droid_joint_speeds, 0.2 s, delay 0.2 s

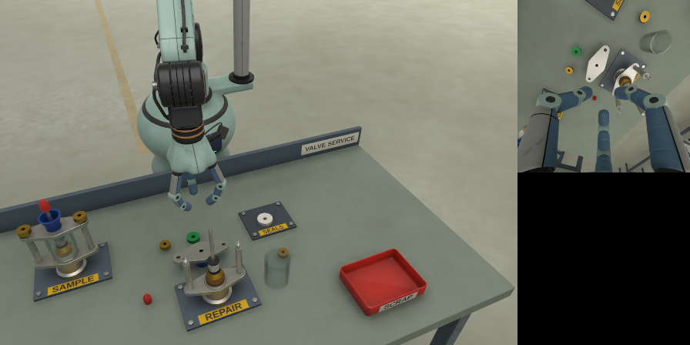R joints 13 29 93 1 54 -13, 517 -119 1032, 1 0 -100, 100 -2 1, 38, tips 0 -28 146, 23 14 146, -23 14 146. Torso joints 315. Base. Camera 1126 -243 1566, -73 31 -61, 40 92 0

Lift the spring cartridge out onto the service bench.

[-0.06, 0.53, -0.73, -0.01, 0.19, 0.07, 0.74, 0.000, 0.004, 0.002, -0.009, -0.003, 0.003, 0.012, -0.003, 0.003, 0.000, 0.000, 0.000, 0.00]
